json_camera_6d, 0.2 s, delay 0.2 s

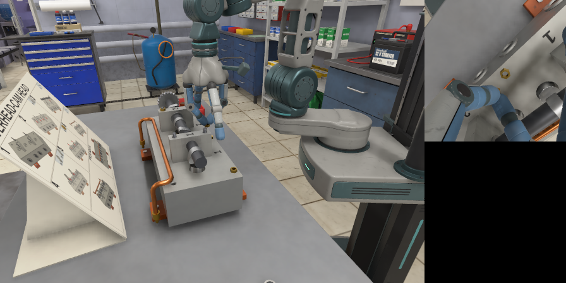R -13 -59 681, 2 88 47, -95 16 -26, 0, tips 0 -6 156, 104 0 152, 0 7 157, -103 0 153. Base. Camera 413, -3 -88 -47
{"arm": {"position": [-0.013, -0.059, 0.681], "rotation": [0.301, 0.440, -0.846, -0.953, 0.161, -0.256], "gripper": 0.000, "thumb": [0.000, -0.006, 0.156], "index": [0.104, 0.000, 0.152], "middle": [0.000, 0.007, 0.157], "ring": [-0.103, 0.000, 0.153]}, "base": [0.000, 0.000, 0.000]}

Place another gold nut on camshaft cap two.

{"arm": {"position": [-0.018, -0.104, 0.663], "rotation": [0.632, 0.348, -0.692, -0.774, 0.308, -0.552], "gripper": 0.000, "thumb": [0.000, 0.026, 0.131], "index": [0.098, 0.000, 0.155], "middle": [0.000, -0.038, 0.113], "ring": [-0.097, 0.000, 0.156]}, "base": [0.000, 0.000, 0.000]}
